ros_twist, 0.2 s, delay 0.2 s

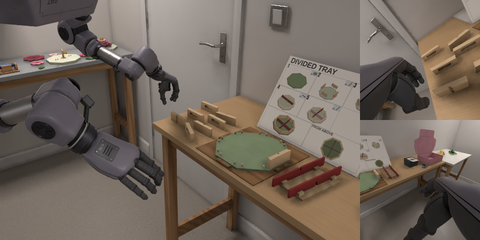R 380 -203 181, 0 50 -86, 100 0 0, 96, tips 15 -12 123, 26 105 124, 5 106 125, -16 106 122, -40 102 103. L 158 410 86, 0 0 -100, -33 -94 0, 33, tips 15 -22 124, 23 -70 126, 5 -71 126, -11 -40 66, -27 -38 59. Base. Camera 737 -732 610, -38 82 -43, 91 42 -1

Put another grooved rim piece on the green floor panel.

right_twist: {linear: {x: 0.000, y: 0.000, z: 0.000}, angular: {x: 0.00, y: 0.00, z: 0.00}}
right_gripper: {position: 0.096}
right_thumb: {thumb_x: 0.000, thumb_y: 0.000, thumb_z: 0.000}
right_index: {index_x: 0.000, index_y: 0.000, index_z: 0.000}
right_middle: {middle_x: 0.000, middle_y: 0.000, middle_z: 0.000}
right_ring: {ring_x: 0.000, ring_y: 0.000, ring_z: 0.000}
right_little: {little_x: 0.000, little_y: 0.000, little_z: 0.000}
left_twist: {linear: {x: 0.000, y: 0.000, z: 0.000}, angular: {x: 0.00, y: 0.00, z: 0.00}}
left_gripper: {position: 0.033}
left_thumb: {thumb_x: 0.000, thumb_y: 0.000, thumb_z: 0.000}
left_index: {index_x: 0.000, index_y: 0.000, index_z: 0.000}
left_middle: {middle_x: 0.000, middle_y: 0.000, middle_z: 0.000}
left_ring: {ring_x: 0.000, ring_y: 0.000, ring_z: 0.000}
left_little: {little_x: 0.000, little_y: 0.000, little_z: 0.000}
cmd_vel: {linear: {x: -0.062, y: 0.029}, angular: {z: -0.39}}
